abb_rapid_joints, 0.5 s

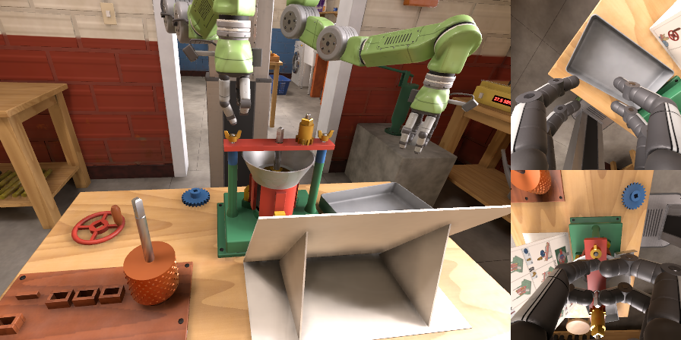R joints -17 0 73 41 118 151 -46, 527 -59 309, 0 0 -100, -100 -1 0, 0, tips 0 0 147, 18 11 108, -18 11 108, -18 -11 109. L joints 31 -5 66 42 133 130 -128, 472 433 221, 0 0 -100, 65 -76 0, 43, tips 18 30 147, 18 -29 146, -18 -29 146, -18 29 147. Torso joints 799. Base. Camera 1051 -90 490, -85 14 -50, 13 99 5
T_ROB_R: MoveAbsJ [-17.2,0.2,72.6,41.0,117.7,150.7,-45.5], vmax, fine, tool0;
T_ROB_R: g_MoveTo 0.0;
T_ROB_R: Set_thumb [0.1,-0.4,147.1];
T_ROB_R: Set_index [18.4,11.4,108.2];
T_ROB_R: Set_middle [-18.4,10.9,108.4];
T_ROB_R: Set_ring [-18.4,-11.2,108.7];
T_ROB_L: MoveAbsJ [31.0,-5.0,66.2,42.3,132.9,130.1,-127.7], vmax, fine, tool0;
T_ROB_L: g_MoveTo 42.5;
T_ROB_L: Set_thumb [18.1,29.6,146.6];
T_ROB_L: Set_index [18.4,-28.9,146.4];
T_ROB_L: Set_middle [-18.4,-28.8,146.3];
T_ROB_L: Set_ring [-18.4,29.4,146.6];
Set_torso [798.7];
Set_base [0.0,0.0,0.0];

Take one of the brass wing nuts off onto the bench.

T_ROB_R: g_MoveTo 126.1;
T_ROB_R: Set_thumb [17.0,-99.8,127.7];
T_ROB_R: Set_index [18.4,101.9,129.0];
T_ROB_R: Set_middle [-18.4,102.0,128.7];
T_ROB_R: Set_ring [-18.4,-101.8,128.8];
T_ROB_L: g_MoveTo 42.2;
T_ROB_L: Set_thumb [18.1,29.4,146.5];
T_ROB_L: Set_index [18.4,-29.2,146.4];
T_ROB_L: Set_middle [-18.4,-28.6,146.3];
Set_base [-0.1,0.0,0.0];
